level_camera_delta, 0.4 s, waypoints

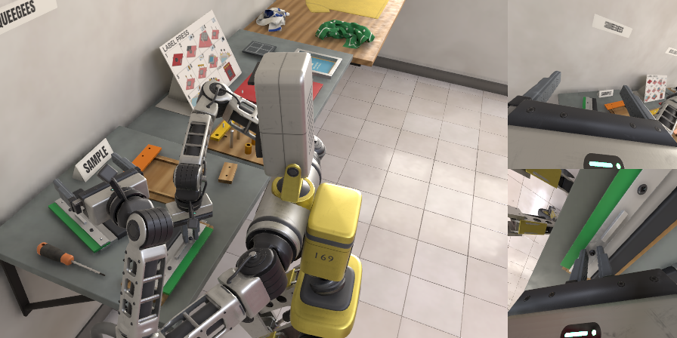R -119 966 883, 0 100 0, -90 0 -43, 18. L -284 603 706, -68 7 73, 73 -2 69, 110. Base. Camera 1861, 3 63 77, 100 -5 0

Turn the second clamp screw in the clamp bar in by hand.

R500500500500398500500 B500500500
